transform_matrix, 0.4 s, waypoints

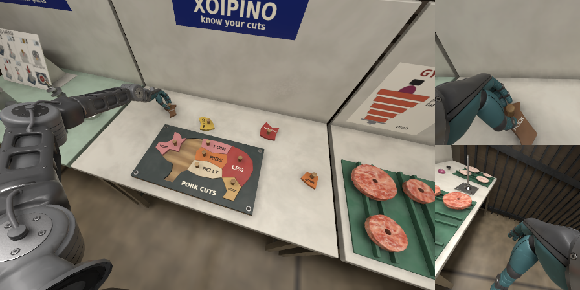R 360 -388 247, 15 12 -98, 21 -97 -9, 96, tips 15 -12 123, 21 106 124, 4 106 125, -13 107 122. L 538 732 37, 35 -30 -89, -65 -76 0, 31, tips 15 -24 125, 24 -69 125, 7 -70 125, -10 -40 66. Base. Head 43 55. Camera 213 50 645, 42 40 -82, 69 -73 0
right matrix: 0.965 0.211 0.153 0.360 0.193 -0.973 0.125 -0.388 0.175 -0.091 -0.980 0.247; gripper: 0.096; thumb: 0.015 -0.012 0.123; index: 0.021 0.106 0.124; middle: 0.004 0.106 0.125; ring: -0.013 0.107 0.122
left matrix: 0.672 -0.651 0.353 0.538 -0.578 -0.759 -0.299 0.732 0.463 -0.003 -0.886 0.037; gripper: 0.031; thumb: 0.015 -0.024 0.125; index: 0.024 -0.069 0.125; middle: 0.007 -0.070 0.125; ring: -0.010 -0.040 0.066
base: 0.000 0.000 0.000
head: 0.757 0.954

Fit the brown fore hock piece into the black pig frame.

right matrix: 0.965 0.211 0.153 0.360 0.193 -0.973 0.125 -0.388 0.176 -0.091 -0.980 0.247
left matrix: 0.673 -0.650 0.353 0.539 -0.578 -0.760 -0.299 0.731 0.462 -0.003 -0.887 0.033; gripper: 0.017; thumb: 0.015 -0.031 0.125; index: 0.024 -0.061 0.125; middle: 0.007 -0.062 0.125; ring: -0.010 -0.040 0.065
